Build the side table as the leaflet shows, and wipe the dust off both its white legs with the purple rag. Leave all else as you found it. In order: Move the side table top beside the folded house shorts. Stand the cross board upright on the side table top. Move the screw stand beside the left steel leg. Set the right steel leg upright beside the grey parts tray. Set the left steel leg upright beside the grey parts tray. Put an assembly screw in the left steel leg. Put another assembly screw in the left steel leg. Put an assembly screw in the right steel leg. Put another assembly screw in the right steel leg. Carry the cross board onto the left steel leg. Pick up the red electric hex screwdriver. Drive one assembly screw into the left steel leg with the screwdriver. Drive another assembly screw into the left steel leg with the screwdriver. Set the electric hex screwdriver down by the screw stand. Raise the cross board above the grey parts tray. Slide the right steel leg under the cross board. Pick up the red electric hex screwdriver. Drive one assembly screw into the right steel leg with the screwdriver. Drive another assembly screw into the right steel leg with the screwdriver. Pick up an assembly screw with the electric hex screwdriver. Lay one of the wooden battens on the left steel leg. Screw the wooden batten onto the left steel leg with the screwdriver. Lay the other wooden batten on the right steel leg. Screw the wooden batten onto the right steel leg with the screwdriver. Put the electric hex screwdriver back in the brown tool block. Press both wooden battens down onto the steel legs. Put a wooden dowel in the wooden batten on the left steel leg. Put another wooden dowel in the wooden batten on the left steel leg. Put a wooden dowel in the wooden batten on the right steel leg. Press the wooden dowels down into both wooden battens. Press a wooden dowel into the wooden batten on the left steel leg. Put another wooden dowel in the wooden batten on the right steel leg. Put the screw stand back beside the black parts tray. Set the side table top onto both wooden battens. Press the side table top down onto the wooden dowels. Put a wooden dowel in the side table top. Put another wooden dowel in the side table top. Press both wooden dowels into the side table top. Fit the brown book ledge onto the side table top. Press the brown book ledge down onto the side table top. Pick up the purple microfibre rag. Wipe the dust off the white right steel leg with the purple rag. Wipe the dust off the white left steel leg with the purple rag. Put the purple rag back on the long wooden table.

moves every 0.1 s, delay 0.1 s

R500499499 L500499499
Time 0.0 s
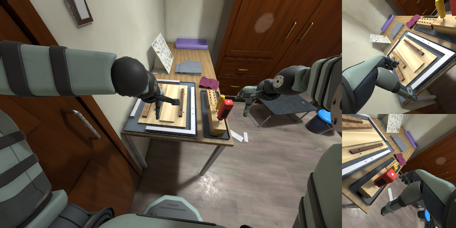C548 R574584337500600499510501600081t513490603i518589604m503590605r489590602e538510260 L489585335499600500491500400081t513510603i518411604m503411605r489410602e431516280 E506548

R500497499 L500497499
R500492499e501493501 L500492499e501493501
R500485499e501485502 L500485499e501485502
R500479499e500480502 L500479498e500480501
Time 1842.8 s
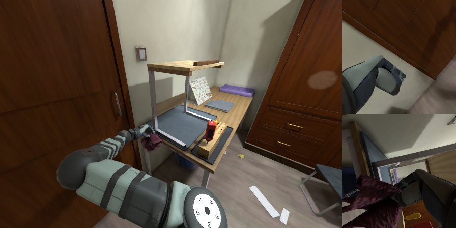C528 R471616395562574528515454587002t512523603i518537603m503538606r489539602e447562295 L361609217485598515568521429000t518463568i515463603m505464562r491466556e432534149 E431529

R508493477492499492500e501489484
R505497488495499495500e502492495
R502499495
hold
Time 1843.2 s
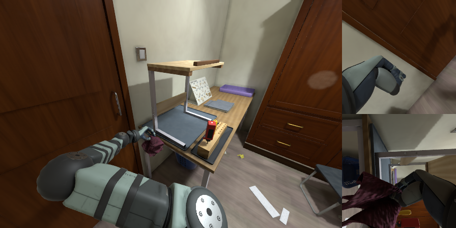C528 R473614388567570523510460591002t512523603i518537603m503538606r489539602e448558290 L361608217485598515568521429000t518463568i515463603m505464562r491466556e432534149 E431529

R501500500
hold
hold
hold
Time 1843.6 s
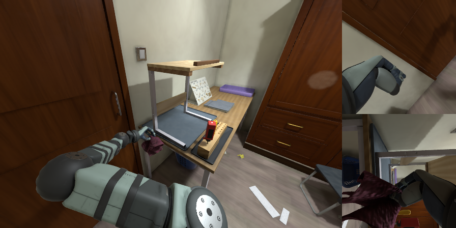C528 R473614388567570523510460591002t512523603i518537603m503538606r489539602e448558290 L361609217485598515568521429000t518463568i515463603m505464562r491466556e432534149 E431529

hold
R501501501
hold
hold
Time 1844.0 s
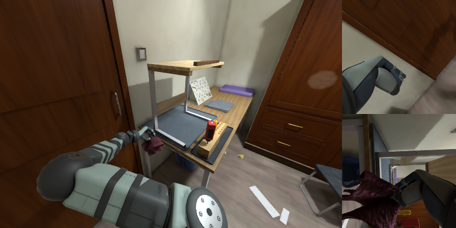C528 R473615388567570523510460591002t512523603i518537603m503538606r489539602e448558290 L361609217485598515568521429000t518463568i515463603m505464562r491466556e432534149 E431529

hold
hold
hold
hold
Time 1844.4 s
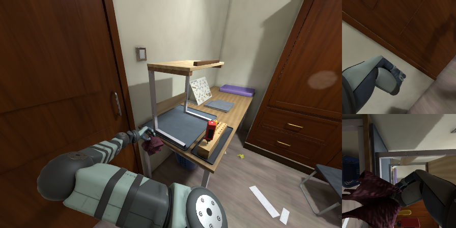C528 R473615388567570523510460591002t512523603i518537604m503538606r489539602e448558290 L361609217485598515568521429000t518463568i515463603m505464562r491466556e432534149 E431529

hold
Ri495474481
B503499500
B512494500
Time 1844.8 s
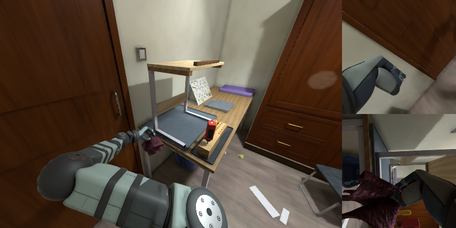C528 R473614389567570523510460591002t512523603i518537604m503538606r489539602e447558290 L361608217485598515568521429000t518463568i515463603m505464562r491466556e432534150 E431529

B524487501
B535481501
B543477500
B545476500
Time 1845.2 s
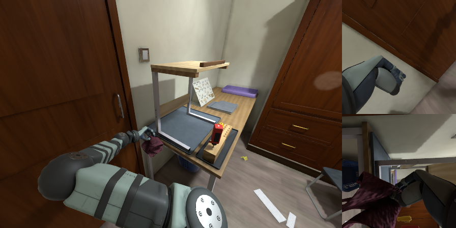C528 R472615389567570523510460591002t512523603i518537604m503538606r489539602e447559291 L361609218485598515568521429000t518463568i515463603m505464562r491466556e431535150 E431529

B541478501
B532483501
B521489501
hold
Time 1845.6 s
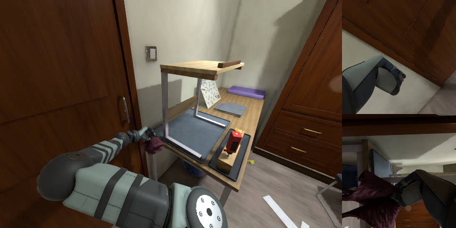C528 R474615388567570523510460591002t512523603i518537604m503538606r489539602e449558289 L362609217486598514568520429000t518463568i515463603m505464562r491466556e433534148 E431529

hold
hold
hold
hold
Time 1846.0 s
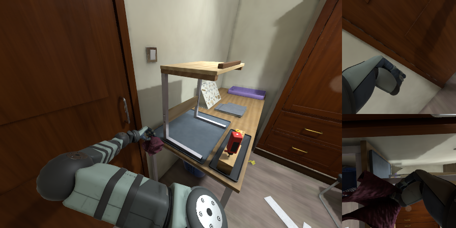C528 R473614389567570524510460591002t512523603i518537604m503538606r489539602e447558291 L361608217485598515568521429000t518463568i515463603m505464562r491466556e432534150 E431529

hold
hold
hold
hold
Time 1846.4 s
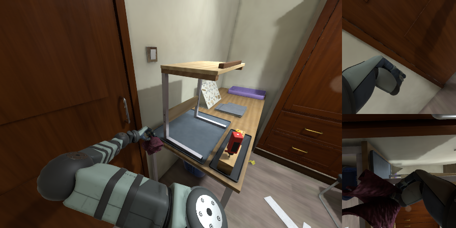C528 R473615388567570523510460591002t512523603i518537604m503538606r489539602e448558290 L361609217485598515568521429000t518463568i515463603m505464562r491466556e432534149 E431529

hold
hold
hold
hold
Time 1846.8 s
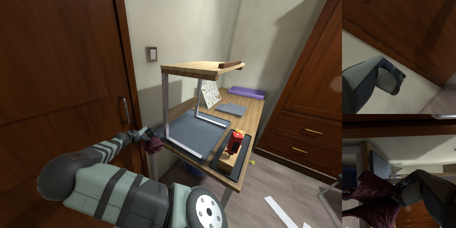C528 R473615388567570523510460591002t512523603i518537604m503538606r489539602e448558290 L361609217485598515568521429000t518463568i515463603m505464562r491466556e432534149 E431529

hold
hold
hold
hold
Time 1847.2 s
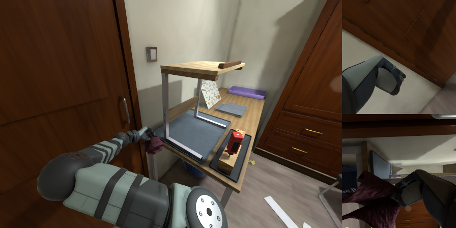C528 R473615388567570523510460591002t512523603i518537604m503538606r489539602e448558290 L361609217485598515568521429000t518463568i515463603m505464562r491466556e432534149 E431529

hold
hold
hold
hold
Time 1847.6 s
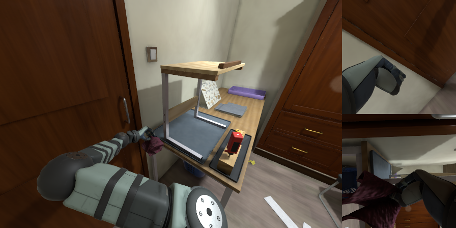C528 R473615388567570523510460591002t512523603i518537604m503538606r489539602e448558290 L361609217485598515568521429000t518463568i515463603m505464562r491466556e432534149 E431529

hold
hold
hold
hold
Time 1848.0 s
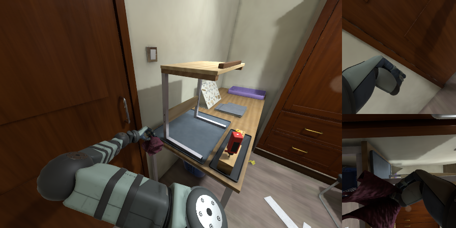C528 R473615388567570523510460591002t512523603i518537604m503538606r489539602e448558290 L361609217485598515568521429000t518463568i515463603m505464562r491466556e432534149 E431529

hold
hold
hold
hold
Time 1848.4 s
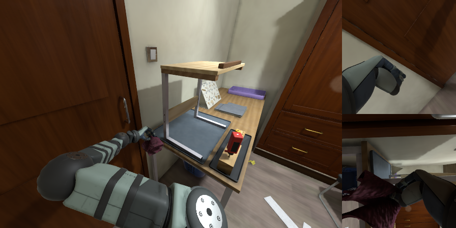C528 R473615388567570523510460591002t512523603i518537604m503538606r489539602e448558290 L361609217485598515568521429000t518463568i515463603m505464562r491466556e432534149 E431529

hold
hold
hold
hold
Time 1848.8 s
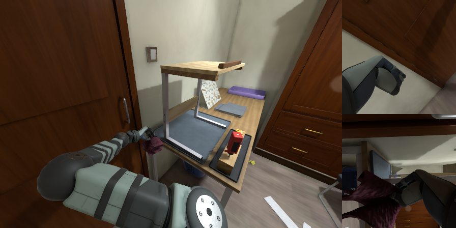C528 R473615388567570523510460591002t512523603i518537604m503538606r489539602e448558290 L361609217485598515568521429000t518463568i515463603m505464562r491466556e432534149 E431529

hold
hold
hold
hold
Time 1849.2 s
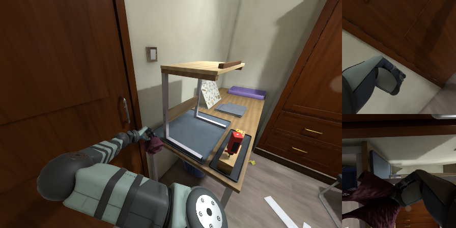C528 R473615388567570523510460591002t512523603i518537604m503538606r489539602e448558290 L361609217485598515568521429000t518463568i515463603m505464562r491466556e432534149 E431529

R505499501501500501500
R510498504503500504500e503494507
R521497509507501508500e507487513
R532496513512501512500e509486517
R540495515514501514500e509489518
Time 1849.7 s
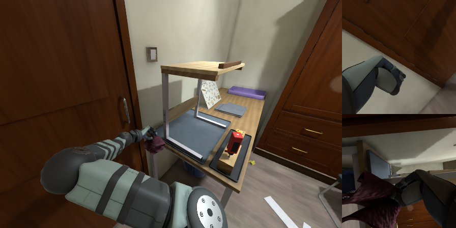C528 R479614391561574529515454587002t512523603i518537604m503538606r489539602e450554295 L361609217485598515568521429000t518463568i515463603m505464562r491466556e432534149 E431529

R542494517515501516500
R541495516516502516500
R538499514516502515500
R527507509515502512500
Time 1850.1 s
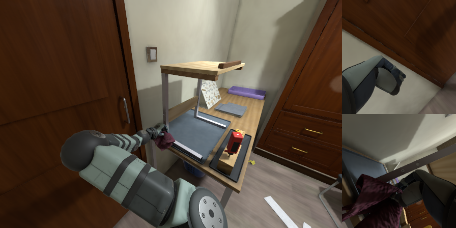C528 R496612399545577545529440574002t512523603i518537604m503539606r489539602e454551304 L361608217485598515568521429000t518463568i515463603m505464562r491466556e432534149 E431529

R514515503513504509500
R502522497512505506500
R496526494511505504500
R495526495510505503500
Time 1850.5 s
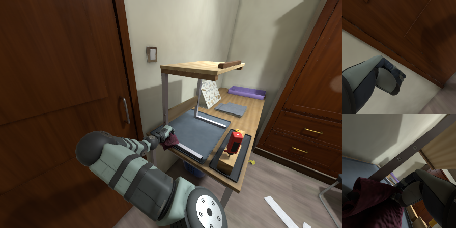C528 R500620400539572557541431560002t511523603i518537604m503539606r489539602e451563308 L361609217485598515568521429000t518463568i515463603m505464562r491466556e432534149 E431529

R496525497508504502500
R497522502505502502500
R497518506502501501500
R494514510
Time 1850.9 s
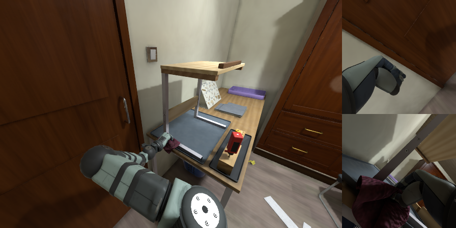C528 R498629400539567563546426550002t511523603i518537604m503539606r489539602e449574310 L361609217485598515568521429000t518463568i515463603m505464562r491466556e432534150 E431529

R489513516
R483511522
R479510526
R478508528
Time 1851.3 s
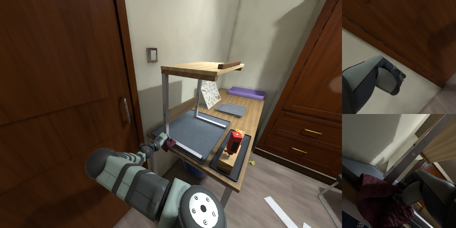C528 R491631407540567563546426549002t511523603i518537604m503539606r490538602e450578314 L361609218485598515568521429000t518463568i515463603m505464562r491466556e432534151 E431529

R478507528
R478507526
R481507522
R492506511
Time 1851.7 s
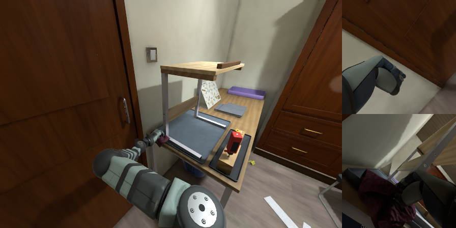C528 R482631417540567563546426549002t511523603i518537604m503539606r490538602e452583317 L361609218485598515568521429000t518463568i515463603m505464562r491466556e432534150 E431529

R503505499i495474481
R514505487
R522506479e494494490
R525505477
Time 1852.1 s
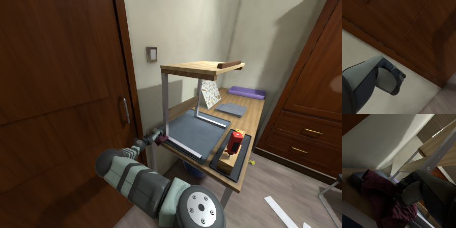C528 R484631414539567563546426549002t511523603i518537604m503539606r489539602e451580314 L361609217485598515568521429000t518463568i515463603m505464562r491466556e432535150 E431529

R524506481
R513506492
R500507504
R488507514
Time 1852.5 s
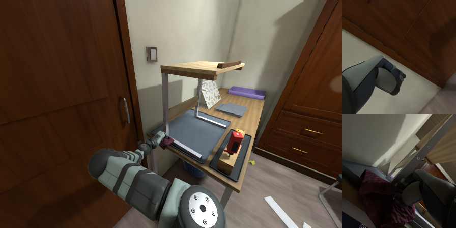C528 R489631409539566563546426549002t511523603i518537604m503539606r489539603e450578313 L361608218485598515568521429000t518463568i515463603m505464562r491466556e432534150 E431529

R480506521
R478506524
R481505521
R493505509
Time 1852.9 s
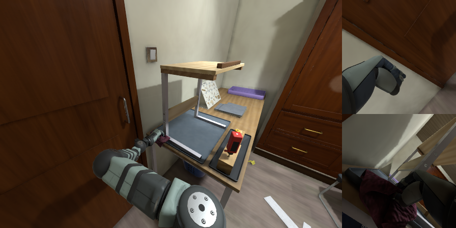C528 R481631417540567563546426549002t511523603i518537604m503539606r489539603e452583317 L361608218485598515568521429000t518463568i515463603m505464562r491466556e432534150 E431529

R505505496
R515504485
R522505479
R524505478
